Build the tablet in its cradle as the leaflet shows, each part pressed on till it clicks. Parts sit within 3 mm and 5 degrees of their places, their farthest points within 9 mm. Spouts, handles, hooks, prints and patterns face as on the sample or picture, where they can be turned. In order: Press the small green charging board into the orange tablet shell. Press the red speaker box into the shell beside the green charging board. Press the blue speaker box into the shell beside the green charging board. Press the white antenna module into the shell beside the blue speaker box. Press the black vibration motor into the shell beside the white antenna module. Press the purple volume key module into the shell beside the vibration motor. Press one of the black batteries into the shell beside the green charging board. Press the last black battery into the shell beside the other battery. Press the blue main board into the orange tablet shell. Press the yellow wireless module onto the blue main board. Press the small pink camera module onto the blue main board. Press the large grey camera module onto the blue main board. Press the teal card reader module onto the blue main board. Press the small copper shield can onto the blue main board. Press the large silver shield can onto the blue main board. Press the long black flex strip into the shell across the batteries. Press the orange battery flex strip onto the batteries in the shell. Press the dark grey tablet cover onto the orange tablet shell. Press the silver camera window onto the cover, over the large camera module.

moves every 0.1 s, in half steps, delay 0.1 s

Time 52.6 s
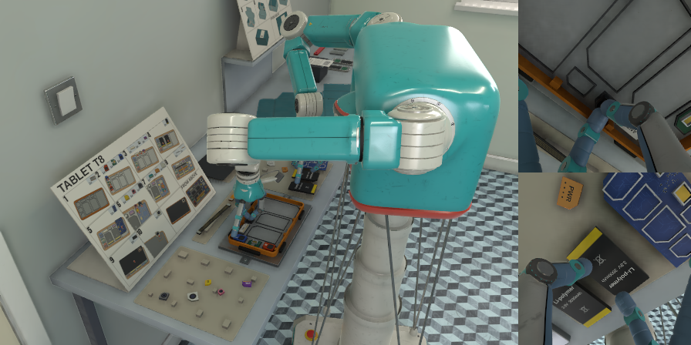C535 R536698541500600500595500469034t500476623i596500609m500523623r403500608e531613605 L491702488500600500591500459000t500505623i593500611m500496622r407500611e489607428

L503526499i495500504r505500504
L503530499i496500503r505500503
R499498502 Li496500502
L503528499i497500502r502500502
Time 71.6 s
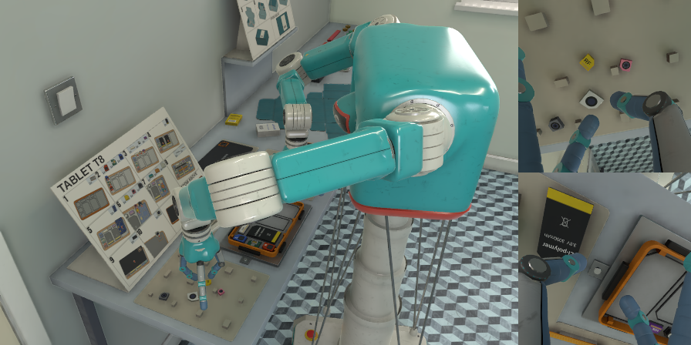C535 R526694517499600500438500421046t500470623i595500610m500530623r405500610e528638589 L467693425500600500599499513019t500516623i590500614m500484623r404500609e496595376

R526516544500460500500i502500498
R515516524500478500500
R507510510501490498500
R501504503
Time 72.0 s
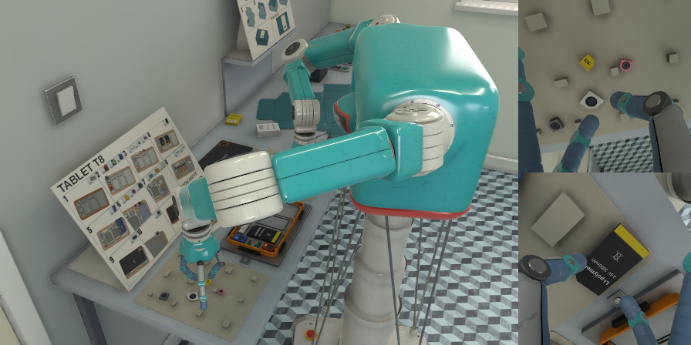C535 R532698527499600500466499406046t500470623i595500610m500530623r405500610e533633599 L467693425500600500599499513019t500516623i590500614m500484623r404500609e496595376

hold
hold
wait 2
R502504496
R504510495
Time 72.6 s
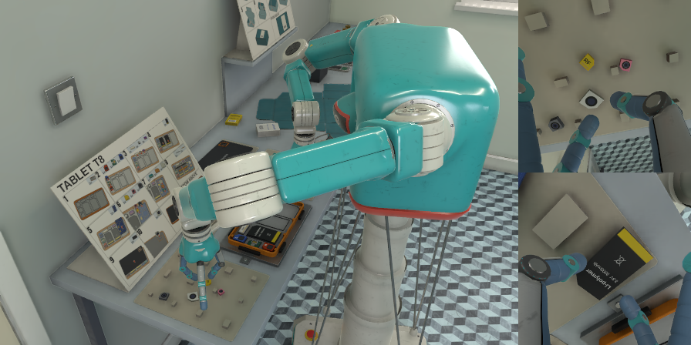C535 R532698528500600500467500406046t500470623i595500610m500530623r405500610e533633599 L467693425500600500599499513019t500516623i590500614m500484623r404500609e496595376

R505516493
R504520495
R503516497499498502500
R503510499
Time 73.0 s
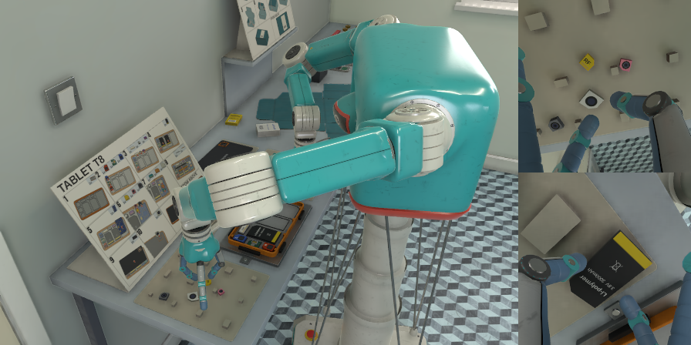C535 R533702526500600500467500406046t500470623i595500610m500530623r405500610e533635597 L467693425500600500599499513019t500516623i590500614m500484623r404500609e496595376

R503504499500500500500
hold
hold
Rt500504500m500496500 L502504510m500501500
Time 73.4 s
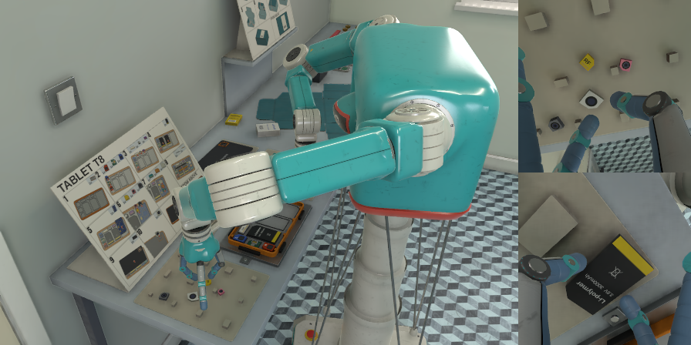C535 R533704526500600500468500405046t500470623i595500610m500530623r405500610e534636597 L467693425500600500599499513019t500516623i590500614m500484623r404500609e496595376

R500498500t500511500i501500499m500489500 L506512522499500502500
Rt500504499m500495499r499500499 L506522531
Rt500502500m500498500 L507528534
Rt500503499m500495498 L505524524
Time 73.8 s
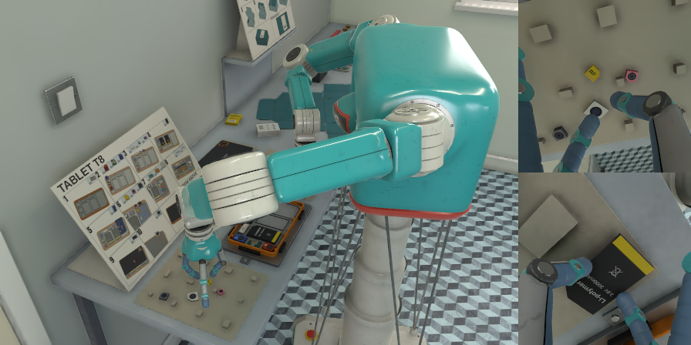C535 R533704526500600500468500405035t500476623i594500610m500525623r405500610e534636597 L468696429500600500599500513018t500516623i590500614m500484623r404500609e494597379

R502500501t500507498i500500499m500490497r501500500 L504516511e494510515
Rt500509497i497500502m500487495r504500503 L503508503e495500511
R502498501t500508497i495500504m500487495r505500504 Le498498505
R502494501i495500503r505500503
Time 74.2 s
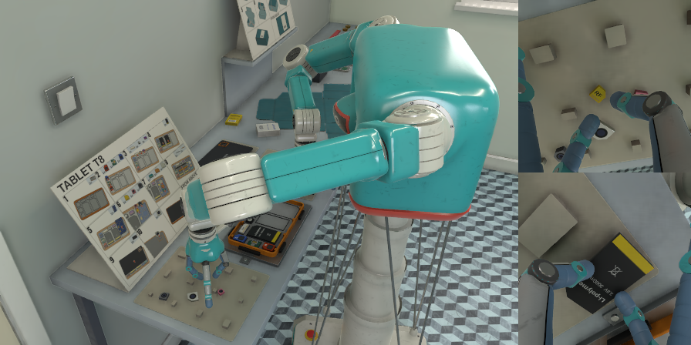C535 R533704526500600500468500405031t500478622i592500613m500522622r408500613e534637597 L468701433500600500599500513018t500516623i590500614m500484623r404500609e492600383

R501486498i497500502r503500502
R496468489i498500501
R487454475500502500500
R470454449500504500500r499500499
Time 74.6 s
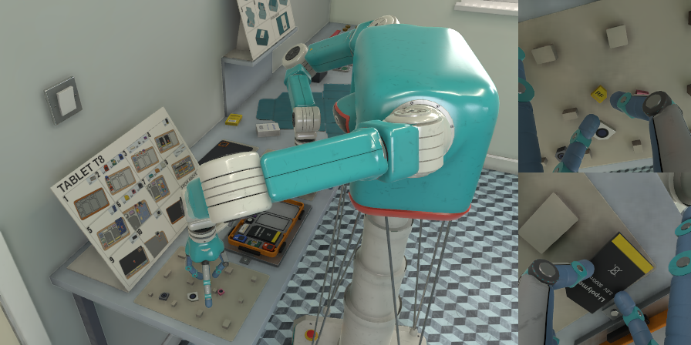C535 R532701525500600500468500405030t500478623i583500619m500522623r417500618e532635597 L468700433500600500599500513018t500516623i590500614m500484623r404500609e492600383

R458466427500504500500
R449482412500506500500
R445492408500506500500
R444496405500506500500
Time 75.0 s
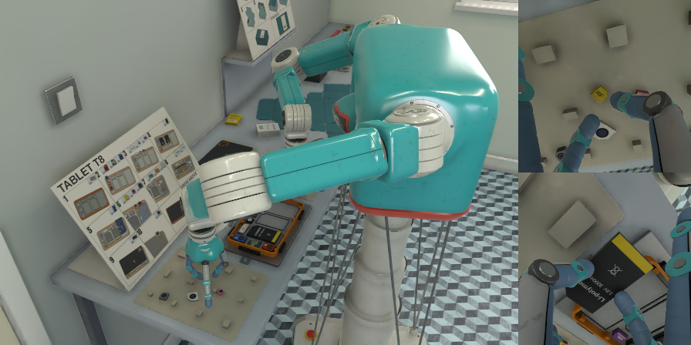C535 R524694511500600500464500407030t500478623i581500620m500522623r419500620e523635583 L468700433500600500599500513018t500516623i590500614m500484623r404500609e492600383

R445498406500506500500
R456508421499506502500
R465516441499504502500
R480518465
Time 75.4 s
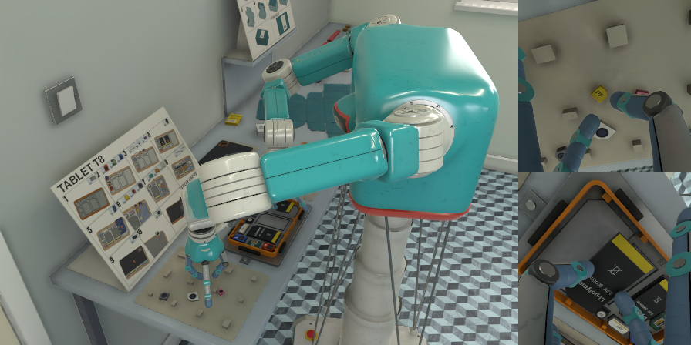C535 R512695492500600500460500408030t500478623i581500620m500522623r420500620e516636563 L468700433500600500599500513018t500516623i590500614m500484623r404500609e492600383

R492516483
R498510495
hold
hold
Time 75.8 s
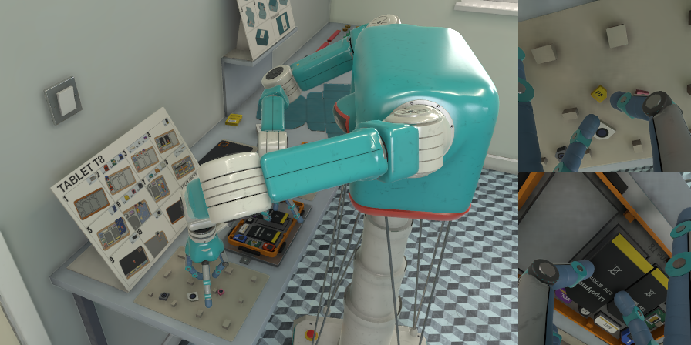C535 R509699487500600500460500409030t500478623i581500620m500522623r420500620e516638558 L468700433500600500599500513018t500516623i590500614m500484623r404500609e492600383

hold
Ri502500499r498500499
hold
hold
Ri502500499r498500499
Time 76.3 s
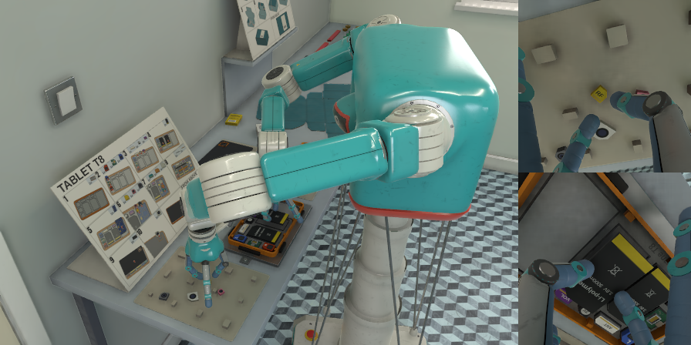C535 R509699487500600500460500409030t500478623i582500619m500522623r418500620e516638558 L468700433500600500599500513018t500516623i590500614m500484623r404500609e492600383

Ri502500499r498500499
Ri502500499r498500499
Ri502500499r498500499
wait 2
R503504499500502500500
R503510499
R503514499
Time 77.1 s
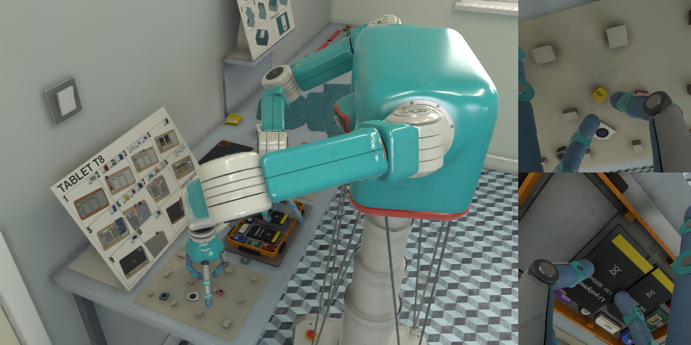C535 R509699487500600500459500409030t500478623i585500618m500522623r416500618e517638558 L468700433500600500599500513018t500516623i590500614m500484623r404500609e492600383

R503516499
R503512499
R501508498
R500510500
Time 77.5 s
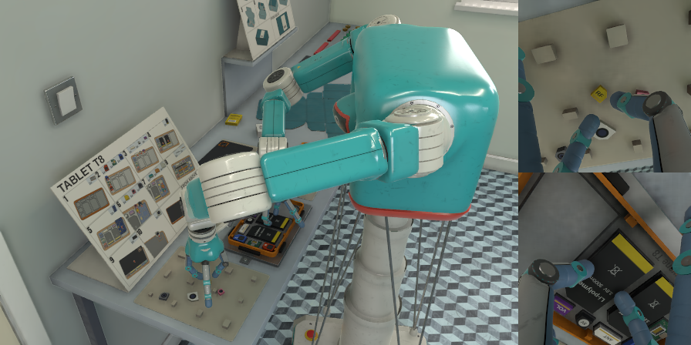C535 R509703487500600500459500409030t500478623i585500618m500522623r416500618e517640558 L468700433500600500599500513018t500516623i590500614m500484623r404500609e492600383

R502518501i502500499r498500499
R502524501t500507498
R502528501i502500499m500492497
Rt500507498i502500498r498500499
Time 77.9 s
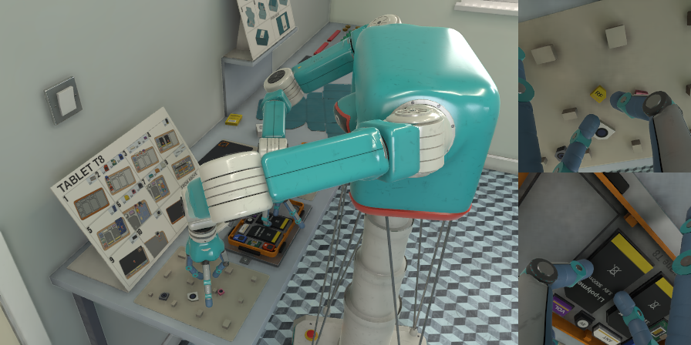C535 R509703486499600500459500409031t500477622i586500617m500521622r415500618e518640557 L468700433500600500599500513018t500516623i590500614m500484623r404500609e492600383

R501526503
R501512503r498500498
R501496503
R500494500
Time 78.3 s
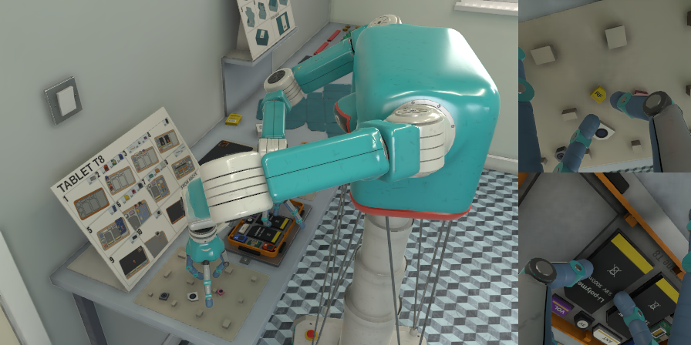C535 R509703486500600501459501409031t500477622i587500616m500522622r414500617e517640557 L468700433500600500599500513018t500516623i590500614m500484623r404500609e492600383

R500494500i505500496r498500498
Rr498500499
Ri505500496
Rt500505498m500493497r498500499
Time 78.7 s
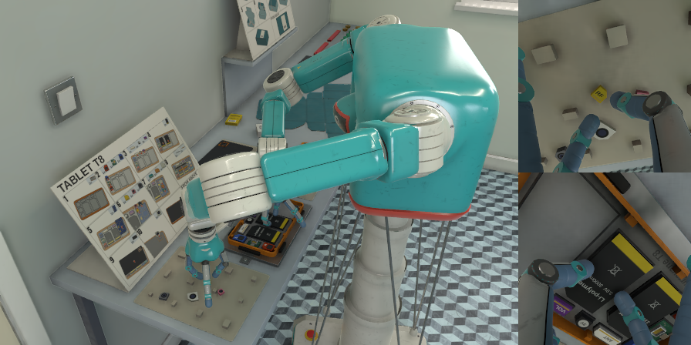C535 R509703487500600500459500409030t500478623i591500613m500522622r416500618e517640557 L468700433500600500599500513018t500516623i590500614m500484623r404500609e492600383

R503496499t500502499i499500501m500498499r501500500
R503498499t500499500i497500502m500501500
Rt500498500m500503500r501500501
R504496502t500497500m500504500r502500501
R505484504500502500500
